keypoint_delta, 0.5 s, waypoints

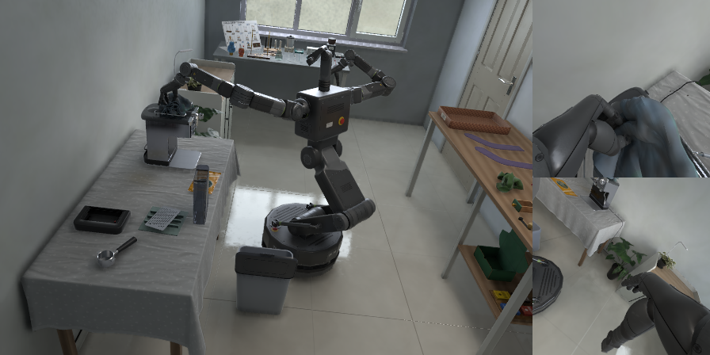R 501 842 2564, 0 100 0, -99 0 -11, 96, tips 15 -12 123, 21 106 124, 4 106 125, -13 107 122, -28 104 102. L -419 824 1957, -1 100 -1, 100 1 -5, 4, tips 14 -30 125, 22 -49 125, 3 -49 126, -12 -47 121, -27 -88 110. Base. Camera 1887, 5 53 85, 100 -10 0

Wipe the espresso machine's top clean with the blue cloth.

R500500500t500500500i500500500 L543504497497501502506501501t507453474i496526485m502516491r500499500l500501500 B500500500
